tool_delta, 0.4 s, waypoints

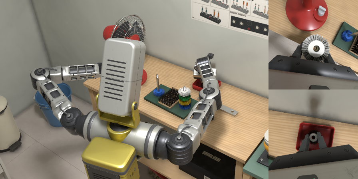R 239 1210 1547, 15 87 48, 96 0 -29, 27. L -202 1159 1495, 22 87 45, 90 0 -43, 56. Base. Camera 1247, -7 62 78, 99 11 0

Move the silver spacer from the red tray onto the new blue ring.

R508495480500500500473 L500500500500500500490 B500500500
